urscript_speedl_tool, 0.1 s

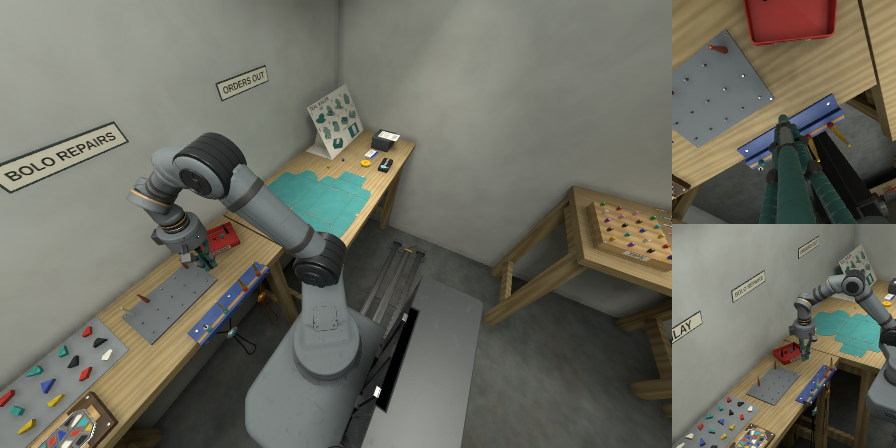R -410 641 382, 1 100 0, 34 0 94, 11. Base. Camera 1598, 0 75 66, 100 0 0

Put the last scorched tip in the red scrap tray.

speedl(in_tool([0.120, 0.218, 0.023, 0.00, 0.00, 0.00]), a=5)
rq_move(255)
set_base([0.000, 0.000, 0.00])
